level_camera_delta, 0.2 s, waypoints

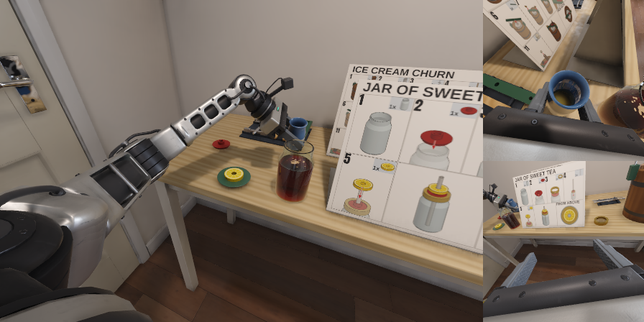R 436 178 -112, 12 39 91, 99 -3 -11, 110. L 164 250 508, 79 62 -3, -21 22 -95, 49. Base. Head 38 33. Camera 351, 0 54 84, 100 0 0

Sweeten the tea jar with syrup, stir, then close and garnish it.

R500500500 L501530513483486501494
